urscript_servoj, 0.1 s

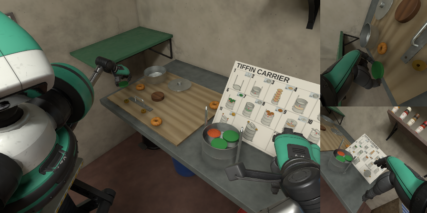R joints 84 7 -37 48 88 -75 -50, 651 38 278, 8 38 -92, 20 90 39, 96, tips 15 -12 123, 21 106 124, 4 106 125, -13 107 122, -28 104 102. L joints -26 14 86 116 31 -78 -27, 38 712 81, -32 28 -91, -69 -72 2, 34, tips 15 -14 124, 15 -82 126, 6 -44 67, -10 -40 59, -21 -39 54. Torso joints 235. Base. Camera 483 -313 706, -19 78 -60, 98 16 -10
servoj([1.4608, 0.1180, -0.6400, 0.8405, 1.5306, -1.3120, -0.8741]) # right
rq_move(0) # right
set_thumb([0.015, -0.012, 0.123]) # right
set_index([0.021, 0.106, 0.124]) # right
set_middle([0.004, 0.106, 0.125]) # right
set_ring([-0.013, 0.107, 0.122]) # right
set_little([-0.028, 0.104, 0.102]) # right
servoj([-0.4454, 0.2447, 1.5084, 2.0179, 0.5451, -1.3672, -0.4716]) # left
rq_move(165) # left
set_thumb([0.015, -0.014, 0.124]) # left
set_index([0.015, -0.082, 0.126]) # left
set_middle([0.006, -0.044, 0.067]) # left
set_ring([-0.010, -0.040, 0.059]) # left
set_little([-0.021, -0.039, 0.054]) # left
set_torso([0.235])
set_base([0.000, 0.000, 0.0000])

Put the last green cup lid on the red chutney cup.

servoj([1.4617, 0.1167, -0.6400, 0.8367, 1.5309, -1.3119, -0.8761]) # right
servoj([-0.4268, 0.2904, 1.4545, 2.1272, 0.4943, -1.4887, -0.3614]) # left
rq_move(204) # left
set_thumb([0.015, -0.021, 0.124]) # left
set_index([0.015, -0.075, 0.125]) # left
set_middle([0.006, -0.044, 0.065]) # left
set_little([-0.021, -0.040, 0.053]) # left
set_base([0.000, 0.000, 0.0001])
